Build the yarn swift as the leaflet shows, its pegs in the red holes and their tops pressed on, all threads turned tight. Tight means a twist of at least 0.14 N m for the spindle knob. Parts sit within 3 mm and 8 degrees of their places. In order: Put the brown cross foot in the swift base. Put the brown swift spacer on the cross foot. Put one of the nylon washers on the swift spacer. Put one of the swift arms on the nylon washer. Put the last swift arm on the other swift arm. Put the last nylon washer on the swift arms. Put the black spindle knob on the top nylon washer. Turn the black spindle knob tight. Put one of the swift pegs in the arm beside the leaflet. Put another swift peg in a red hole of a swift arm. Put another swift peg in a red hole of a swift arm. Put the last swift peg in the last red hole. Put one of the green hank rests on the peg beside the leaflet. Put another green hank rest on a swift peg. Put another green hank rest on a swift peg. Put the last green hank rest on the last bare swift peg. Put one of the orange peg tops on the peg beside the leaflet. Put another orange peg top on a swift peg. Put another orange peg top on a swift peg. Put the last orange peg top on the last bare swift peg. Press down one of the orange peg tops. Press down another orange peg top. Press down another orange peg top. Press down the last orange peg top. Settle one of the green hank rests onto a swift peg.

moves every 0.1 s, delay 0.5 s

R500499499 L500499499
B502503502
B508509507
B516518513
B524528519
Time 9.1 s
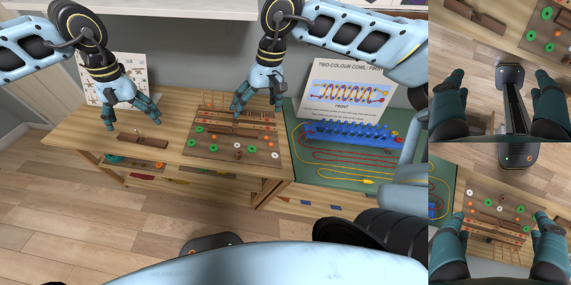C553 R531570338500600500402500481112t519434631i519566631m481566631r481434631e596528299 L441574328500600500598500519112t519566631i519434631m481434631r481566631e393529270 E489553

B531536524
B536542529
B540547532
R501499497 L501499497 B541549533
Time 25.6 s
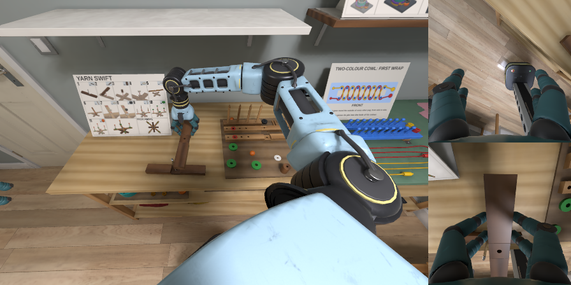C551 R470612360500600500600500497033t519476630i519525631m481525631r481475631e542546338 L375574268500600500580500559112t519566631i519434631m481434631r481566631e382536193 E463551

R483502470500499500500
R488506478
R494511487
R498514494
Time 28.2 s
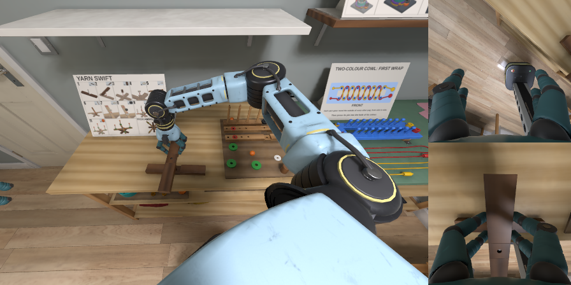C551 R458620341500600500600500499033t519476630i519525631m481525631r481475631e533548337 L375574268500600500580500559112t519566631i519434631m481434631r481566631e382536193 E463551

R502514499
hold
hold
hold
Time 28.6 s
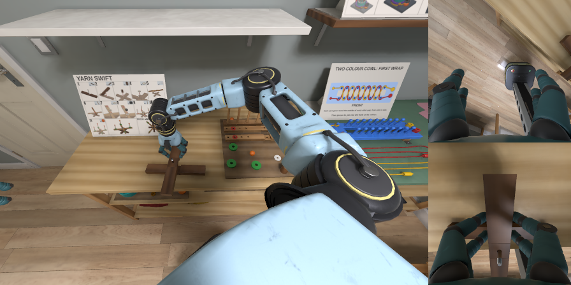C551 R458630341500600500600500499033t519475630i519525631m481524631r481475631e531552337 L375574268500600500580500559112t519566631i519434631m481434631r481566631e382536193 E463551

hold
R501500500
R501502500500501500500
R501504500i500469486m500470486r500531487
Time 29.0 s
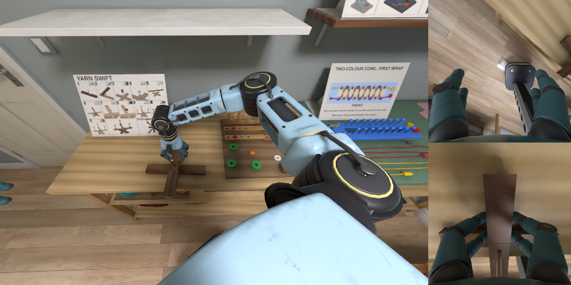C551 R458634341500600500600500500033t519475630i519525631m481524631r481475631e531554337 L375574268500600500580500559112t519566631i519434631m481434631r481566631e382536193 E463551

R501505500
R501505500
R501505500
R501505499
R501505499
R501505499
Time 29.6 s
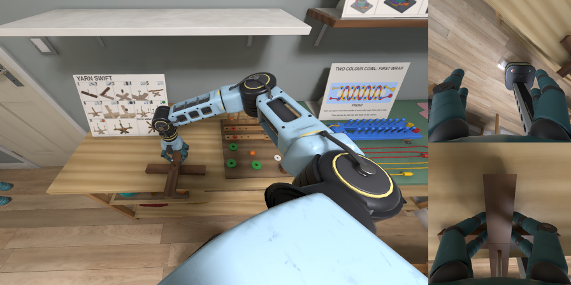C551 R458635341500600500600500499033t519475630i519525631m481524631r481475631e530555337 L375574268500600500580500559112t519566631i519434631m481434631r481566631e382536193 E463551

R501505500
R501506500
R502506499
R502504499
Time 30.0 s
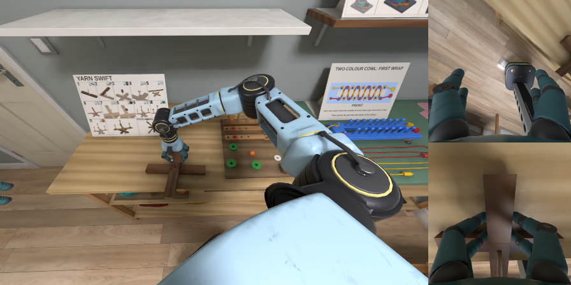C551 R458637341500600500600500499033t519475630i519525631m481524631r481475631e530556336 L375574268500600500580500559112t519566631i519434631m481434631r481566631e382536193 E463551

R501502499
hold
hold
hold
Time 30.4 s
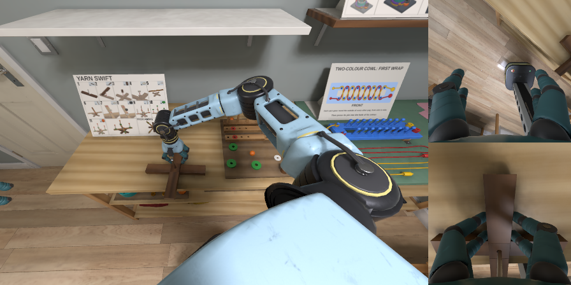C551 R458639341500600500600500499033t519475631i519525631m481524631r481475631e529557336 L375574268500600500580500559112t519566631i519434631m481434631r481566631e382536193 E463551

Rt500509498i500484495m500484495r500516495
Rt500501500i500501500m500499500r500499500
Rt500498500i500502500m500502500r500498500
Rt500496500i500504500m500504500r500496500
Rt500492500i500507500m500508500r500493500
Rt500493500
Rt500496500r500496500
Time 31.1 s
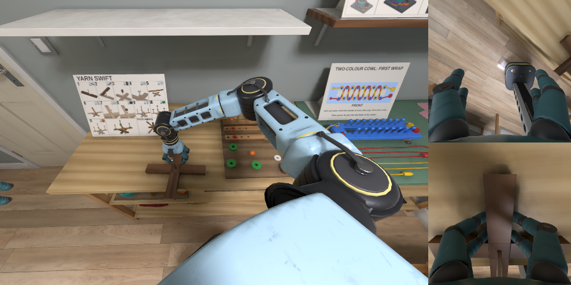C551 R458640341500600500600500499034t519475631i519525631m481525631r481474631e529557336 L375574268500600500580500559112t519566631i519434631m481434631r481566631e382536193 E463551

hold
hold
hold
R501491500
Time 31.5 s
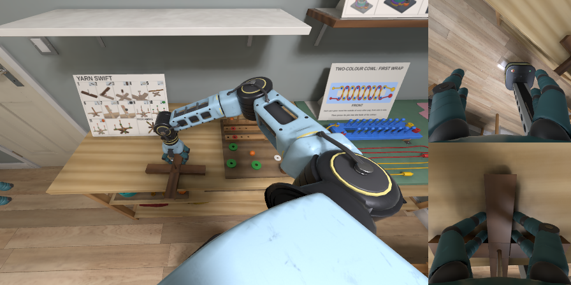C551 R458640341500600500600500499048t519467631i519532631m481532631r481468631e529557336 L375574268500600500580500559112t519566631i519434631m481434631r481566631e382536193 E463551

R502481500
R504470502501502500500
R509463504502505500500
R517461510503509500500
R527463515505514499500e525476503
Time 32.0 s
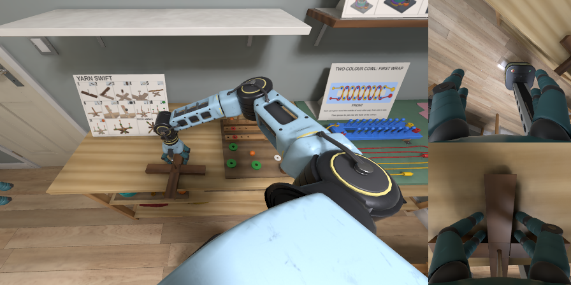C551 R458639341500600500600500499051t519466631i519534631m481534631r481466631e529557336 L375574268500600500580500559112t519566631i519434631m481434631r481566631e382536193 E463551

R538469522507518498500e530480503
R545475526508521498500e537482501
R549482529508522497500
R551488530508523497500
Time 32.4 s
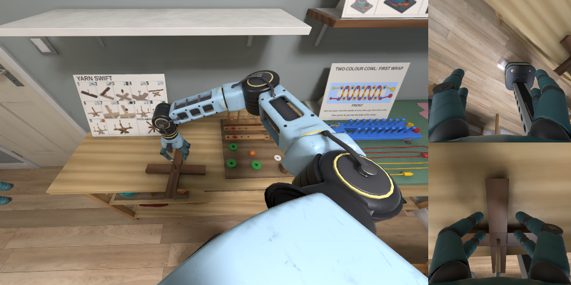C551 R460628343500600502600500494051t519466631i519534631m481534631r481466631e534552337 L375574268500600500580500559112t519566631i519434631m481434631r481566631e383536194 E463551

R551491531507523496500
R552494531507523496500
R554495531507522495500
R556497529508522494500
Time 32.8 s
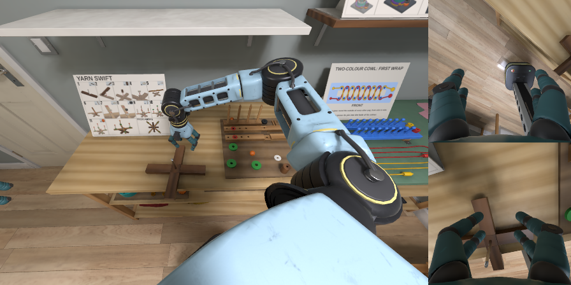C551 R473619351503599511596500472051t519466631i519534631m481534631r481466631e546545338 L375574268500600500580500559112t519566631i519434631m481434631r481566631e382536194 E463551

R557497526507522493500
R558498522507523493500
R560498516507523493500
R562498509506523493500e531501488
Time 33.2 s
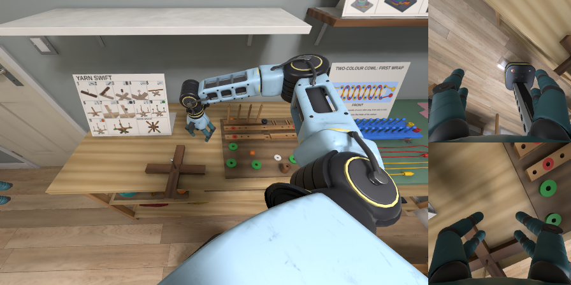C551 R490616362510598517586500448051t519466631i519534631m481534631r481466631e558544337 L375574268500600500580500559112t519566631i519434631m481434631r481566631e382536194 E463551

R562498501506522492500
R561497493505522492500
R560498485505522491500
R558498479504523491500
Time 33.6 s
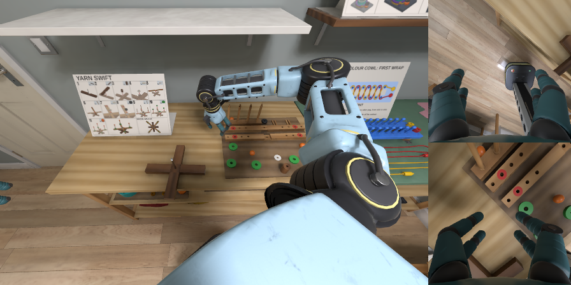C551 R510615370521596520569500428051t519466631i519534631m481534631r481466631e568545334 L375574268500600500580500559112t519566631i519434631m481434631r481566631e382536194 E463551

R554498472503523491500
R551498466502523491500
R548498461502523491500
R546498458502523490500
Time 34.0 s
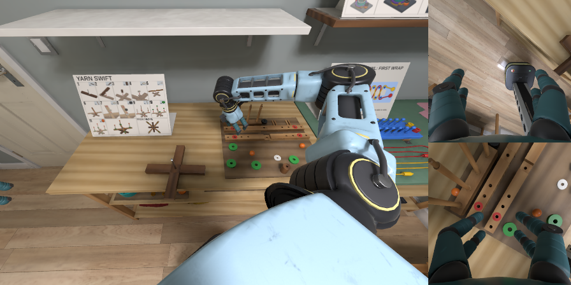C551 R530615369534592519549500413051t519466631i519534631m481534631r481466631e580547328 L375574268500600500580500559112t519566631i519434631m481434631r481566631e382536194 E463551

R545499456501523490500
R545500455500523490500
R545502454499523490500
R544504454498523490500
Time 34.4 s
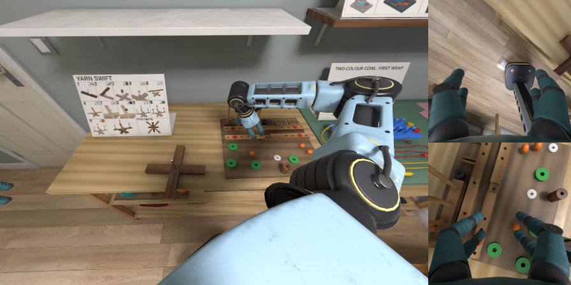C551 R547614358546588512525500403051t519466631i519534631m481534631r481466631e590550320 L375574268500600500580500559112t519566631i519434631m481434631r481566631e382536194 E463551

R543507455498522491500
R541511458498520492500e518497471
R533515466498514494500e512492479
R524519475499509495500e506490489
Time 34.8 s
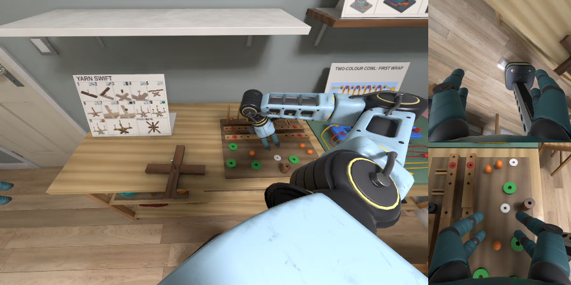C551 R563614344556583500499501400051t519466631i519534631m481534631r481466631e599554311 L375574268500600500580500559112t519566631i519434631m481434631r481566631e382536194 E463551

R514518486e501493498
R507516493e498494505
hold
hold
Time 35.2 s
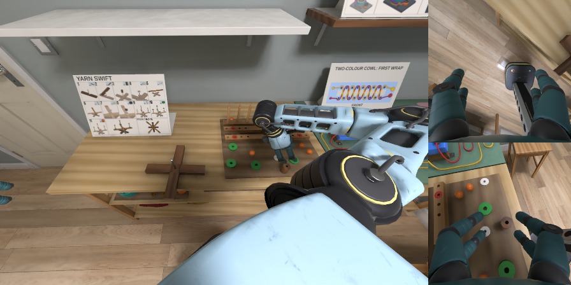C551 R577618329562577484475500403051t519466631i519534631m481534631r481466631e605554300 L375574268500600500580500559112t519566631i519434631m481434631r481566631e382536194 E463551

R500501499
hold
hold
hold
